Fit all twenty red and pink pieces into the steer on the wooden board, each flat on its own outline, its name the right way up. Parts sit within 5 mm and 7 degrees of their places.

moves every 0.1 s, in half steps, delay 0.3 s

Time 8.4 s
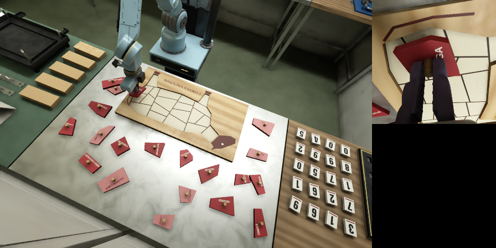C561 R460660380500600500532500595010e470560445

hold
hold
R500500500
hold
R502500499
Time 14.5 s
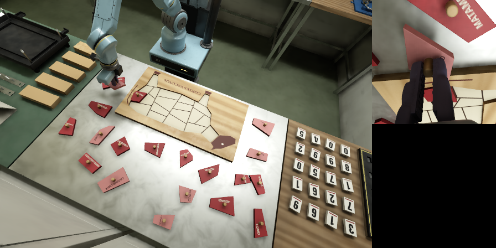C561 R436660390500600499530501595010e460560451

R598504507500464500500
R581510504500472500500
R555520502499480498500
R532524502499488498500
R514528502
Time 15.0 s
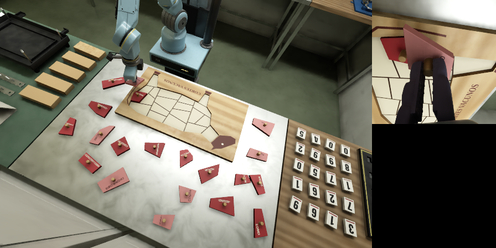C561 R460656391499600500500500600010e470554455

R504528500
R499520498500500500500
R500508500
hold
hold
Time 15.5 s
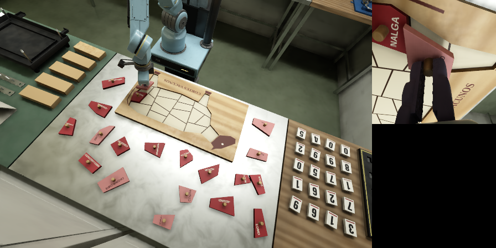C561 R468662392500600499490501599010e471556451

hold
R500504500
R502508499
R502512499
R500514500
R498516501
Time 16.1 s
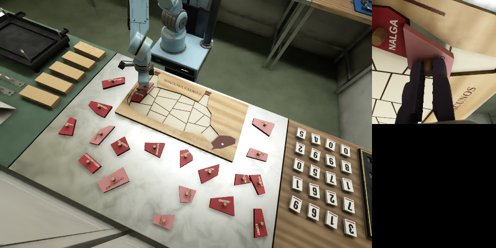C561 R468664392500600499490501599010e471556450

R497514499
R497510499500498500500
hold
R501502502
hold
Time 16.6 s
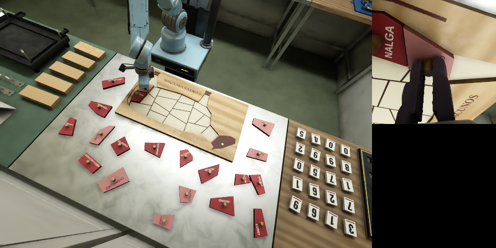C561 R468668392500600499490501599010e470558448

hold
hold
R500502500500500500510
hold
hold
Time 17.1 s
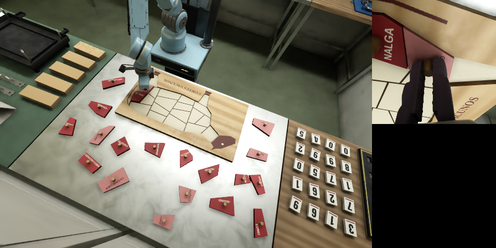C561 R468668392500600499489501599010e470558448

hold
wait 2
R499476503
R497454504
R489450496e517482525
R478458487500500500505e507492514
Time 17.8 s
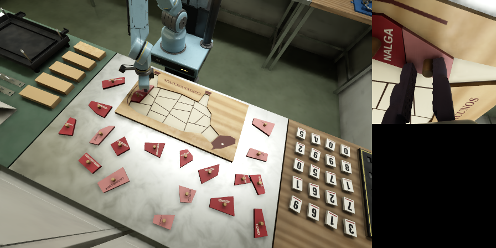C561 R468668392500600499489501599020e469558448

R455470473
R431482461
R408490446
R392492436
R385504432
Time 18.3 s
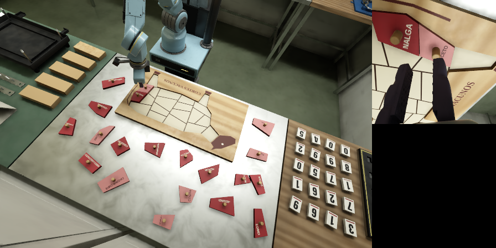C561 R462657389500600499489501599025e470555453

R383516431
R399526441501500502500
R418530454
R445532467
R468530480
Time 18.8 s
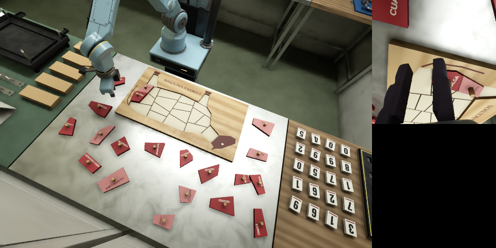C561 R434657372500600500489501599025e455569441

R487518491
hold
hold
hold
R500500500
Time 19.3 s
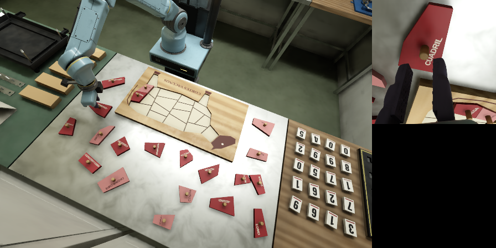C561 R420664364500600500489500599025e447581434

R500502500
R501512497
R504522494499502498500
R504528494
R501526497
R501520497
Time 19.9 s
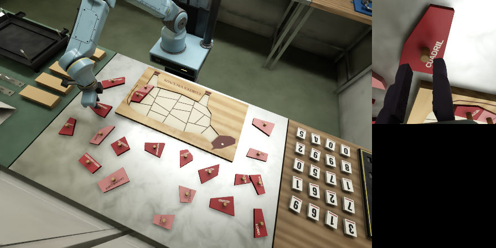C561 R420665364500600500489500599025e447581433

R501512497500500500474
hold
hold
R500500500
hold
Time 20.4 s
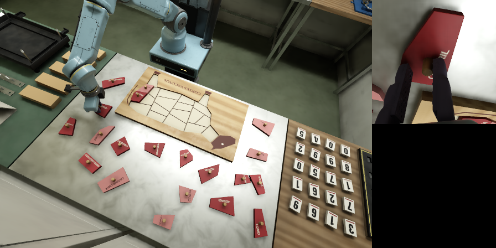C561 R420671363500600500490500599025e446584431

hold
hold
hold
R500476500
R500454500
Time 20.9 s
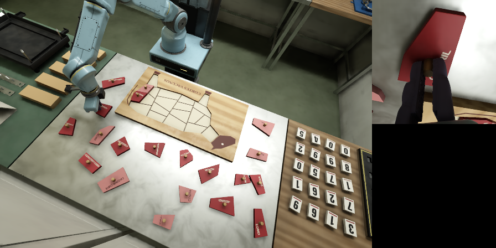C561 R420671363500600500490500599010e446584431

R509442500
R521448501500498500500
R541452502
R562460503502496499500
R584474502502496499500
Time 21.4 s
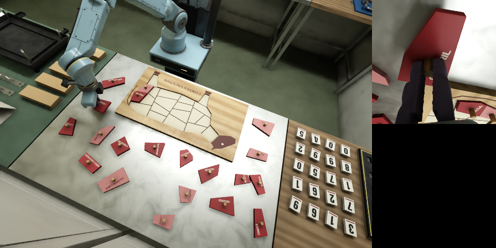C561 R422662363500600499490501599010e448581433

R600486503500496500500
R607498504500496500500
R603506504500496500500
R589512504500496500500
R572514504500496500500
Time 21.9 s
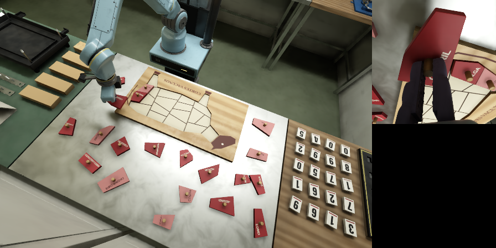C561 R443654364500600500486500599010e458571436

R550520502
R531524500500498500500
R513530500
R503530501
R498518501
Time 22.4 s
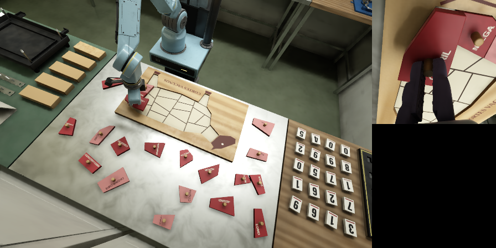C561 R463658364500600500483500599010e467567435

R500506500
hold
hold
hold
R503504501500498500500
R506508499
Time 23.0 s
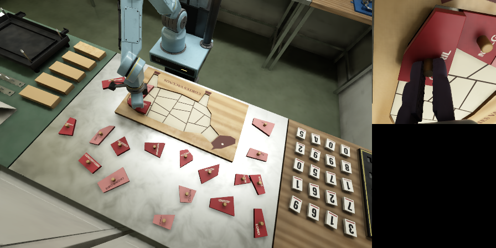C561 R464664365500600500482500598010e467569433

R506512499500498500500
R503514501
R496516502500502500500
R494514501
R496510502500502500500
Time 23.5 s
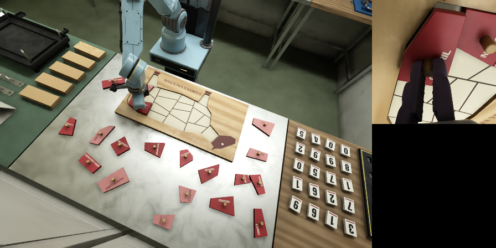C561 R465666365500600500481500598010e467569432

R498506501
R500502500
hold
hold
R500502500500500500510
hold
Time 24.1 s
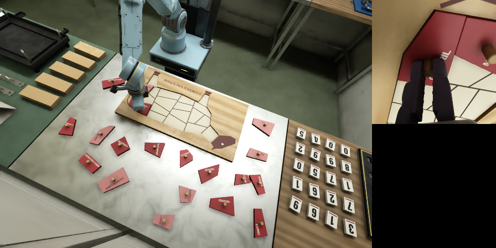C561 R464668365500600500483500598010e466571431

hold
hold
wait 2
R500476500
R498454501
R489448501
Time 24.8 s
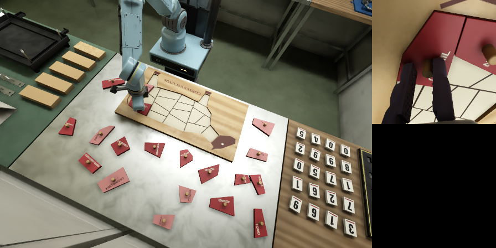C561 R464669365500600500483500598020e466571431

R478458496499498503506
R459472485499496507500
R436482476498496510500
R412488468497494513500
R397486465496492515500
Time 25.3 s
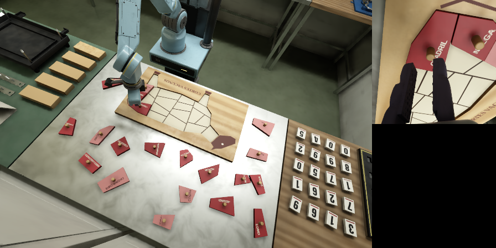C561 R461658364498600499482501598023e467567435

R390488459497492517500
R390494459497492517500
R387500458496492518500
R388504460495492516500
R391512461495492516500
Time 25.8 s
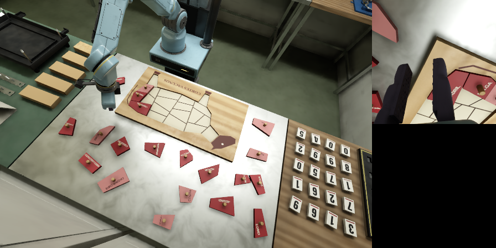C561 R435654355485599497475500597026e461574431

R391522461493492517500
R406528464494494514500
R423530472495494512500
R449532479497496508500
R470528488498498505500
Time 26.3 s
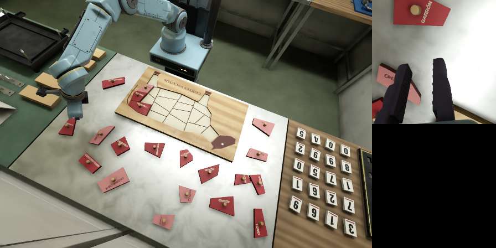C561 R405657344471595490468500595026e451589423

R487518493
R495506498
hold
hold
hold
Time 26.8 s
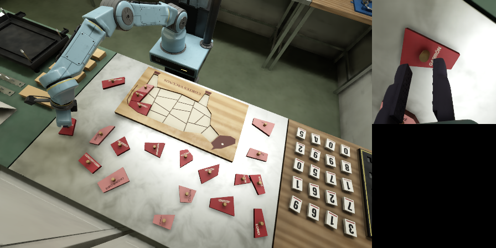C561 R394663340467594488466500594026e447601418

R503504496499498503500
R505506493
R502512495
R496518497
R494522496
R496524496
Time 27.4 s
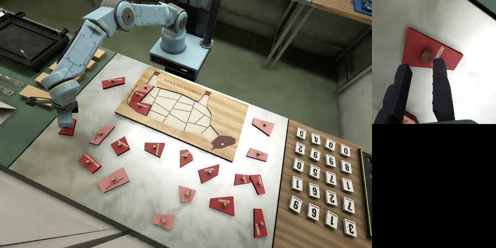C561 R395664339466593487465500594026e447601418

R497518495
R500512496500500500474
hold
hold
hold
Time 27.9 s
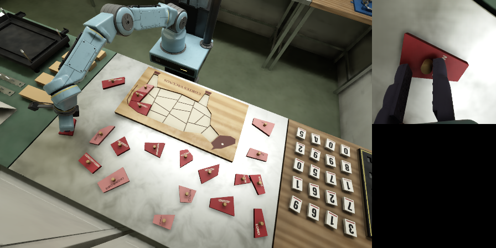C561 R394670338466593487465500594026e446606416

hold
hold
hold
hold
R500476500
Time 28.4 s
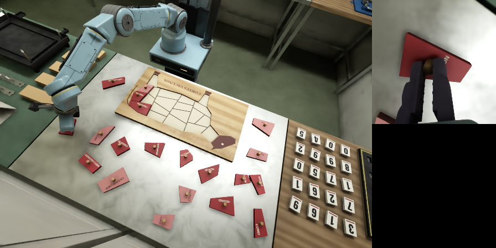C561 R394670338466593487465500594010e446606416

R501454502
R508444507
R518448513
R537456529
R556466544500502500500
R569476557
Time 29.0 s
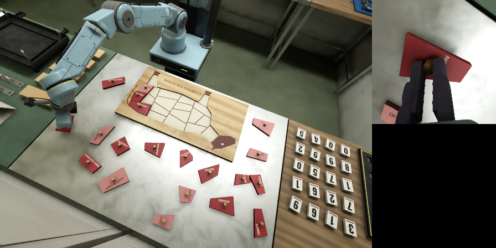C561 R395662338466593487465500594010e447602417

R577486564502502499500
R584490570501504497500
R592490577
R596492579500502500500
R598496578500504500500
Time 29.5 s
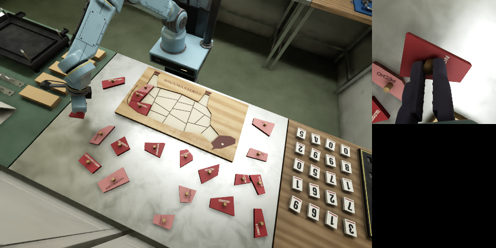C561 R410654351465593488466500594010e455579429

R596498579502504499500
R597500581
R599504580502502499500
R595508578502504499500
R596510579
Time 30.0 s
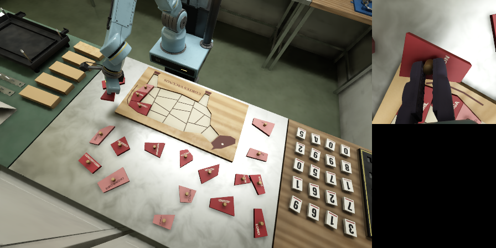C561 R436653373465593488469501595010e471560444

R597510581500504500500
R585512571
R573512560502502499500
R553514543
R533522526
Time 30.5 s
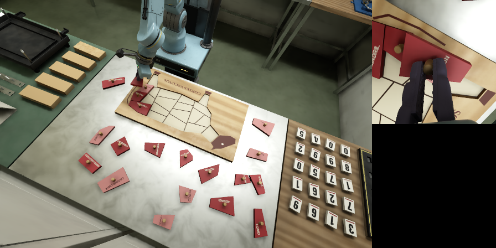C561 R463654395465593489472501596010e487550458

R518528513
R509532504
R502524499
R499512498
hold
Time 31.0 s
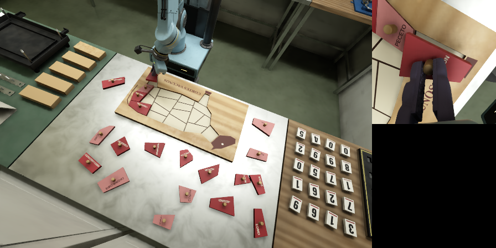C561 R475660406465593490473500596010e492548461

hold
R497502499500502500500
R497506499
R497512499
R500514500
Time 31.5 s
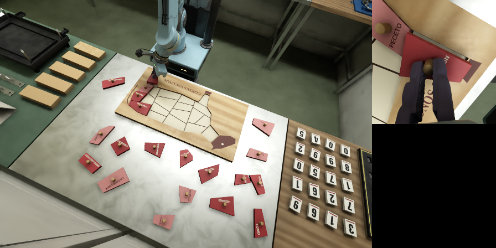C561 R476663406465593490473500596010e492549458

R501514502
R499514503
R499510503
R501506502
hold
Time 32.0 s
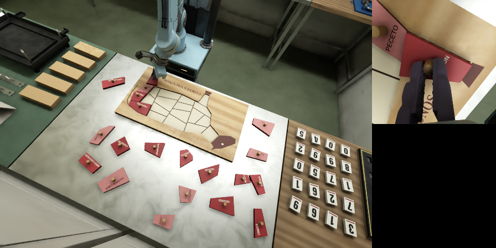C561 R475666406465593490473500596010e491550455

hold
hold
R500502500500500500510
hold
R500500500
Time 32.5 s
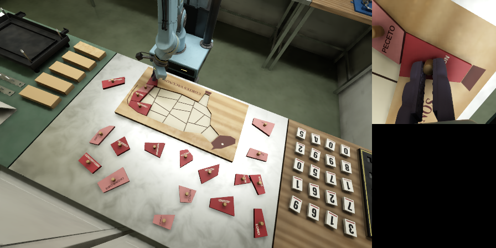C561 R475667406465593490473500596010e491551454

hold
hold
hold
R499476503
R497454504
R490450503
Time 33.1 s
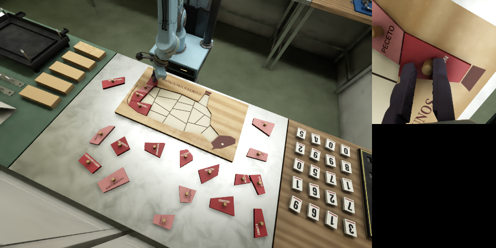C561 R475668406465593490473500596020e491551453

R477458498501502497506
R455470496501504497500
R434482493501508497500
R411490491502510495500
R393494491503512492500
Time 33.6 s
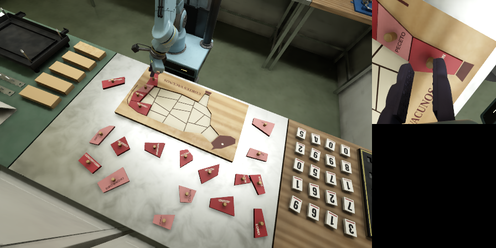C561 R471657406466594491474500597026e491547463

R385504490501512493500
R387514490501512493500
R400524492501510493500
R420530493500508496500
R448530495499506498500
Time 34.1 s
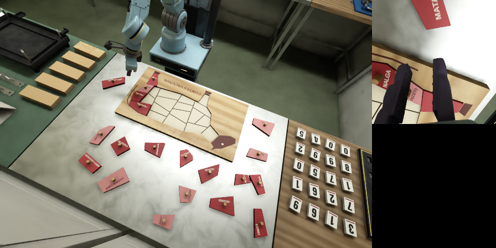C561 R445656404471596495484500599026e481549461

R470528497
R487516500500502500500
R496506500
hold
R500500500
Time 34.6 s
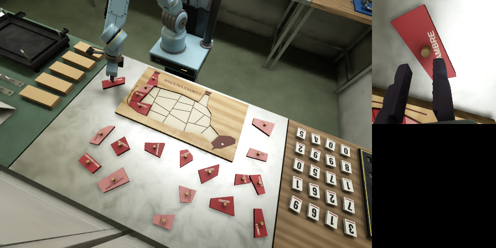C561 R428663403474597497490500600026e468555455

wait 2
R499512498
R496524496
R496528496
R496526497500498500500
R498520496
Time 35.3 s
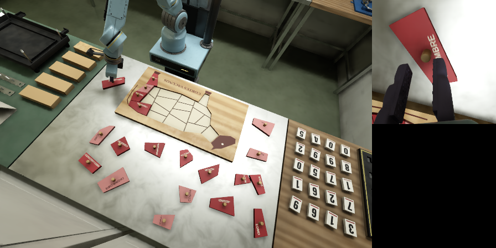C561 R428665402474597497491500600026e467556453

R498512496500500500474
R501506497
hold
hold
hold
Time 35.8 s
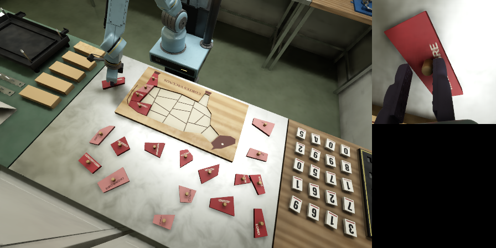C561 R427671401474597497490500599022e465559449

hold
hold
hold
R500476500
R500452500
R511444499500502500500
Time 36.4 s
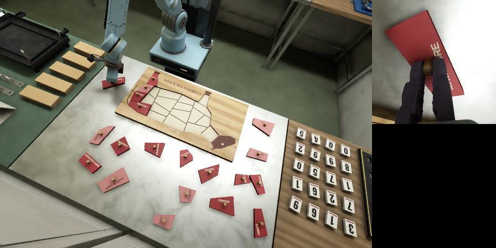C561 R427671401474597497490500599010e465559449

R526448494500506500500
R550452488500514500500
R575460485502520499500
R605474476502526499500
R624482471500532500500
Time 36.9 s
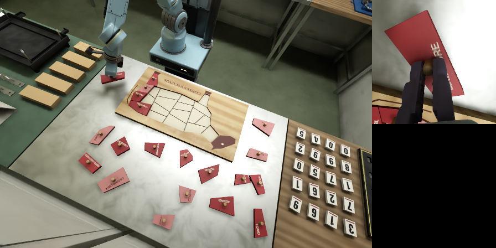C561 R430660401474597498492500600010e469555455

R633492471500534500500
R633498471502536499500
R633506471502536499500
R629512471500534500500
R613516475499528498500
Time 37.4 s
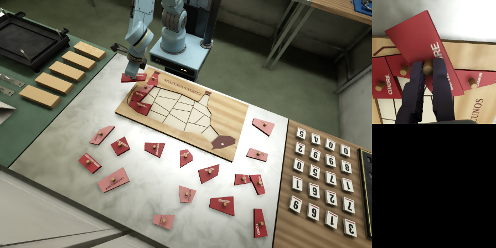C561 R459653394474597504518500598010e483552454

R593518480499524498500
R563522486500518500500
R538526492500510500500
R516530496
R504530500
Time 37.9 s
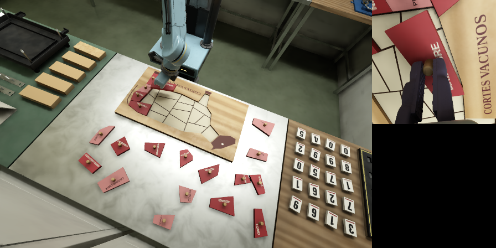C561 R491656387477597512546500589010e494555444

R500518500
hold
hold
R499506498
R496510497500502500500
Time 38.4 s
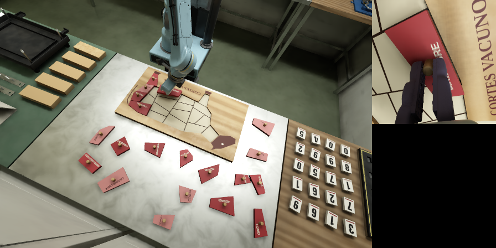C561 R496663386478597513550500586010e496559438

R496514497
R500514500
R502514504
R502512504500498500500
R501510502
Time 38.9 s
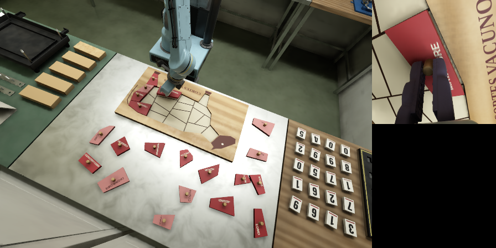C561 R496666386478597513551500586010e496560437

R500506500
R500504500
hold
hold
R500502500500500500510
hold
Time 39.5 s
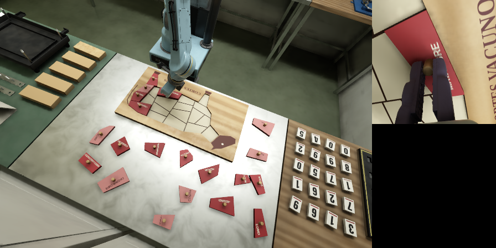C561 R496668386478597513550500586010e497561435

hold
hold
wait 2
R501478502
R501454502
R493448495500496500500
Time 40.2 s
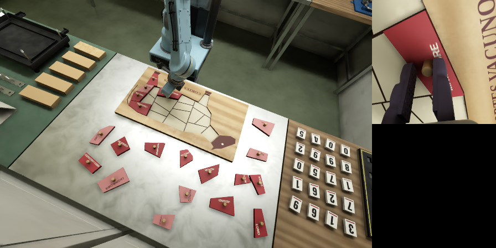C561 R496668386478597513550500586020e497561435

R484456481502492504505
R466470463504486507500
R451484446504476509500
R432492427505468511500
R419490411505462513500
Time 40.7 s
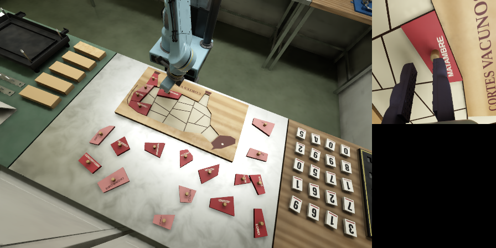C561 R495658385476596512548500588020e496558440

R414490405504460516500
R410490402502458517500
R412494401500458518500
R413496403500458518500
R414500400497456517500
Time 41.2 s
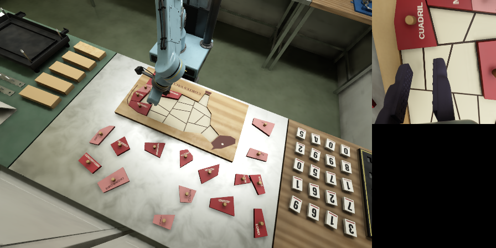C561 R476654364463592507519500598025e491565430

R413502398496456518500
R414504400495458516500
R414508400493458517500
R414512400490458516500
R419518402492458515500
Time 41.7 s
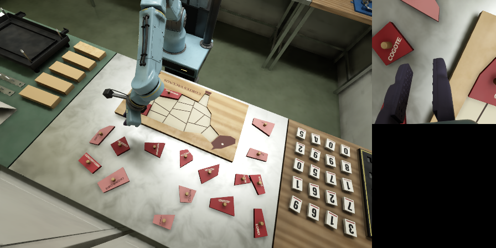C561 R452653337449585489479500598025e484579417

R430524414491464513500
R444530429491470509500
R462530452492480506500
R477528471496488504500
R493518486
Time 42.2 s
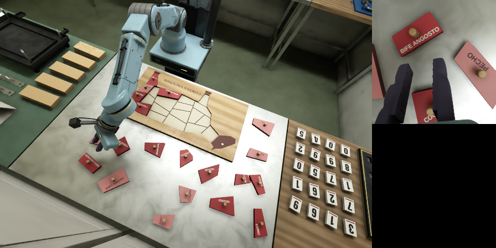C561 R430657311446576465445499583025e472599407

R497508495
R499500498497498499500
hold
hold
R502500499
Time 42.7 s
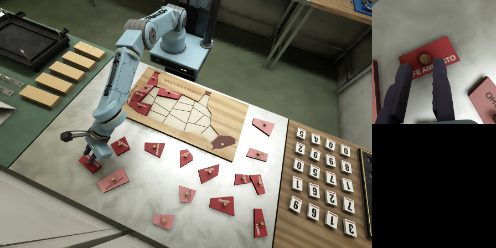C561 R424663304447573457436499577025e468610403

hold
hold
R503502496
R505504493501500502500
R501512493
R493518495500502500500
